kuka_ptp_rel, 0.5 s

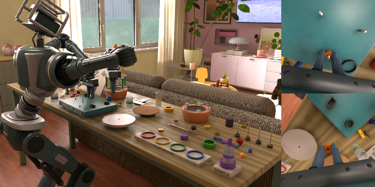R joints 119 58 -111 129 -75 84 -77, 339 -213 150, -1 0 -100, 58 81 -1, 20. L joints 110 20 -119 115 -80 63 -87, 359 50 57, -1 0 -100, -9 100 0, 21. Torso joints 289. Base. Camera -631 -1468 562, 66 70 -26, 73 -69 0

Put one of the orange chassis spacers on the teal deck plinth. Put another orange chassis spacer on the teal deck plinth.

R: GRIP(10.4)
L: PTP_REL {A1 -0.20, A2 -0.04, A3 -0.03, A4 -0.04, A5 -0.22, A6 -0.04, A7 0.09}
L: GRIP(10.7)
